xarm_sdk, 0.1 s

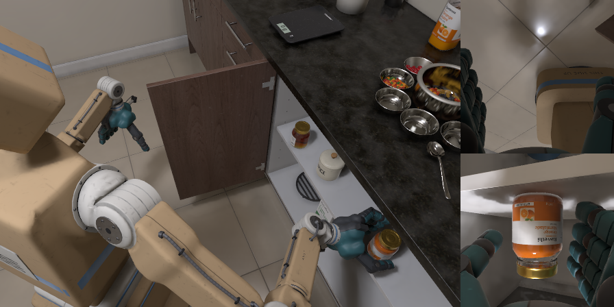R 404 -789 589, 37 -81 -45, 91 42 0, 95, tips 0 -62 180, 43 59 184, 14 59 184, -14 59 184, -43 59 184. L 504 241 494, -12 0 -99, 0 -100 0, 156, tips 0 97 180, 43 -93 183, 14 -93 183, -14 -93 183, -43 -93 183. Camera -110 -536 1543, 55 26 -80, 40 -92 -2
right.set_servo_cartesian([403.8, -789.3, 589.3, 179.7, 63.1, 114.4])
right.set_gripper_position(515)
right.move_thumb(0.0, -61.9, 180.5)
right.move_index(42.7, 58.7, 183.5)
right.move_middle(14.2, 58.7, 183.6)
right.move_ring(-14.2, 58.7, 183.5)
right.move_little(-42.7, 58.7, 183.5)
left.set_servo_cartesian([503.5, 241.5, 493.7, 180.0, 6.9, -0.1])
left.set_gripper_position(850)
left.move_thumb(0.0, 96.6, 180.2)
left.move_index(42.7, -93.4, 183.4)
left.move_middle(14.2, -93.4, 183.4)
left.move_ring(-14.2, -93.4, 183.4)
left.move_little(-42.7, -93.4, 183.4)

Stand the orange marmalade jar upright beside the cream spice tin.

right.set_servo_cartesian([403.7, -789.4, 589.4, 179.7, 63.1, 114.4])
right.set_gripper_position(464)
right.move_thumb(0.0, -57.0, 180.5)
right.move_index(42.7, 54.0, 183.5)
right.move_middle(14.2, 54.0, 183.5)
right.move_ring(-14.2, 54.0, 183.5)
right.move_little(-42.7, 54.0, 183.5)
left.set_servo_cartesian([503.5, 241.4, 493.7, 180.0, 6.9, -0.1])
